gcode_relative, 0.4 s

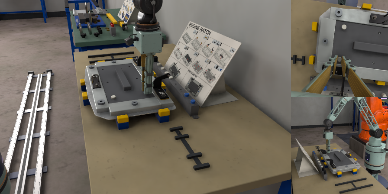R 736 60 88, 0 0 -100, 0 100 0, 18. Camera 468 -841 558, 24 84 -48, 96 -28 0

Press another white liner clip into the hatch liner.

G91 G1 X0.1 Y0.0 Z-11.9 A0.0 B0.0 C0.0 S8.5
